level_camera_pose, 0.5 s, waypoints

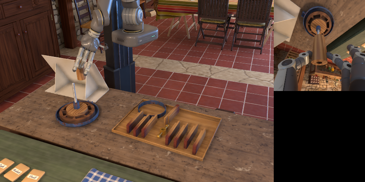R -324 608 1422, -47 88 -8, 17 0 -99, 41, tips 0 -33 176, 30 95 176, 0 31 178, -30 94 176. Base. Camera 957, -1 49 87, 100 2 0
R419652605453588492517500401041t500500500i500500500m500500500r500500500 B500500500

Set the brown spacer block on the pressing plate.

R406656606452588498504500400026t500522493m500467488r500500499
